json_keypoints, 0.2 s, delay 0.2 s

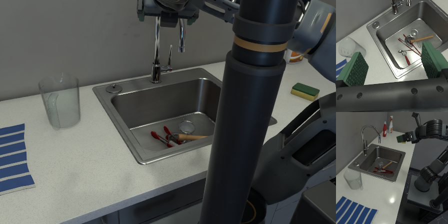R 331 51 582, 77 -33 -54, -42 -91 -4, 94. Camera -239 354 741, 73 -41 -54, -46 -88 5
{"arm": {"points": [238.4, 90.4, 646.2, 355.3, 102.2, 584.2, 307.4, -1.1, 579.1]}}

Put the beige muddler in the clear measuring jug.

{"arm": {"points": [243.1, 85.4, 640.2, 357.8, 93.3, 575.9, 310.3, -4.7, 571.5]}}
